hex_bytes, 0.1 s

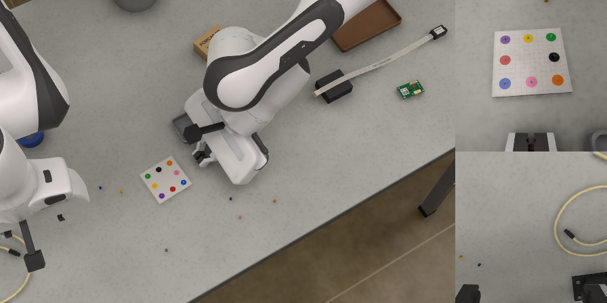R -296 1094 402, 4 100 -2, -95 3 -32, 80. L -25 1232 592, -62 69 -37, -51 0 86, 4. Camera 1248, 2 90 44, 100 -2 0

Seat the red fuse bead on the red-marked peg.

80080080080080080000082C8007D4800800800F1B
